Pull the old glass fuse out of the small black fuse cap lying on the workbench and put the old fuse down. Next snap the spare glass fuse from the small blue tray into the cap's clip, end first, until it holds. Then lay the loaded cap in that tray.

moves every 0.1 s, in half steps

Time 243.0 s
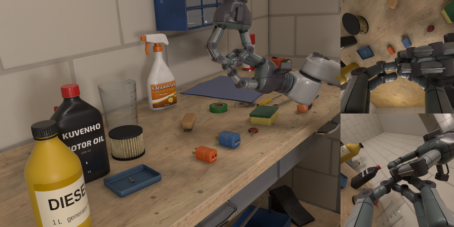C518 R537546473413458475522420556000t500490645i512511646m488494641e682591490 L535545467482596480595522521000t500508630i512493632m488494631e539477385

Lt500500498i500502498m500500499
Lt500497497i500503497m500501498
Lt500496497i500504497m500502498
L501498496
L499498492t500497499i500504498m500502499
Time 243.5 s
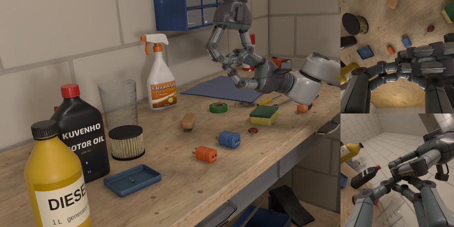C518 R537546473413458475522420556000t500490645i512511646m488494641e682591490 L535545467482596480595522521000t500507628i512494630m488495629e539477385

L496498489
L493498485
L492496479m500502500
L491494475
L494494481
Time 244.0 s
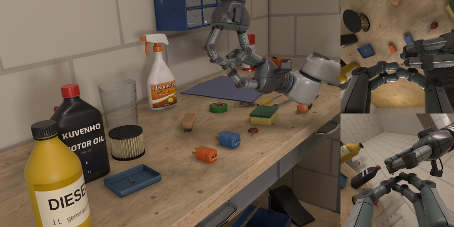C518 R537546473413458475522420556000t500489645i512512646m488494641e682591490 L533545463482596480595522521000t500507628i512494630m488497629e537477381

Li500504498m500502499
L502498498t500497499
hold
hold
hold
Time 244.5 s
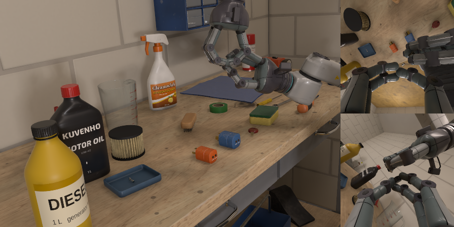C518 R537546473413458475522420556000t500489645i512512646m488494641e682591490 L532545462482596480595522521000t500506629i512495630m488497629e537477380

L485498486502496500500
L465500478504492499500e490502481
L437514487506484497500t500496498
L420528507509478496500
L410542519511472494500
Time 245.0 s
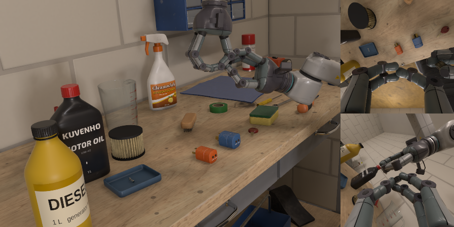C518 R537546473413458475522420556000t500489645i512512646m488494641e682591489 L521548460486598483593519532000t500506629i512495630m488497629e534480377

L409546523513470495500i500505498
L418558521513470495500
L436570518513470495500m500502499
L457588510513470495500
L478598504513474495500e485550507
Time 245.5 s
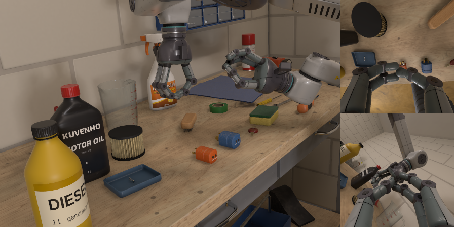C518 R537546473413458475522420556000t500489645i512512646m488494641e682591490 L501566466496599491581509558000t500506629i512495630m488497629e530494381

L494598499512476498500t500497498i500504498
L500596498510478498500t500499499i500503499m500501500
L502586498509482496500i500502499m500500501
L502578500508486497500
L504562499504490499500i500502499
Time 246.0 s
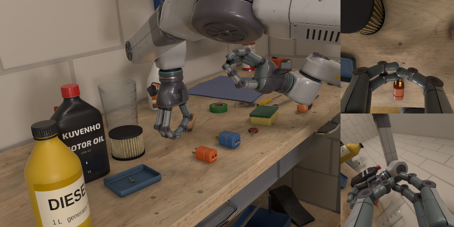C518 R537546473413458475522420556000t500489645i512512646m488494641e682591489 L500591466500600499569501572000t500507629i512495630m488497630e526506380

L504548499m500501499
L504536497
L502524498502500500500
L502510500
hold
